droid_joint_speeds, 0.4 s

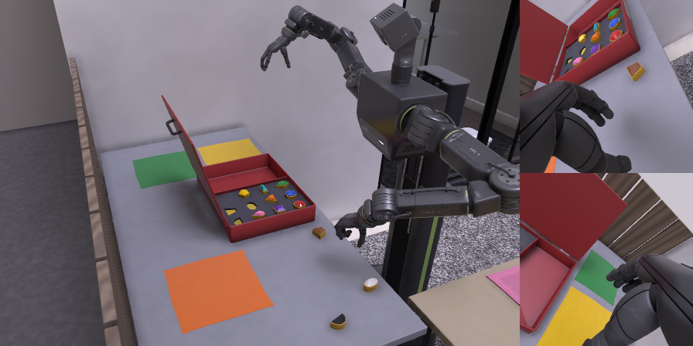R joints 46 109 -8 122 -73 82 -153, 352 -380 439, 0 0 -100, 100 0 0, 81, tips 13 -10 103, 18 89 104, 3 89 105, -11 90 102, -24 88 86. L joints 107 100 -125 128 102 -47 -44, 342 309 121, 0 0 -100, -48 88 0, 45, tips 13 -11 105, 20 -68 105, 5 -68 105, -8 -34 55, -18 -33 50. Torso joints 730. Base. Camera 861 1223 951, -22 -83 -51, -96 27 -2

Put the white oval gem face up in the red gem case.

[0.01, 0.00, -0.01, 0.00, 0.00, 0.00, 0.00, 0.00, 0.000, 0.000, 0.000, 0.000, 0.000, 0.000, 0.000, 0.000, 0.000, 0.000, 0.000, 0.000, 0.000, 0.000, 0.000, -0.26, 0.05, -0.03, -0.48, 0.42, -0.13, -1.04, 0.45, 0.000, 0.000, 0.000, 0.000, 0.000, 0.000, 0.000, 0.000, 0.000, 0.000, 0.000, 0.000, 0.000, 0.000, 0.000, 0.001, 0.000, 0.000, 0.000]
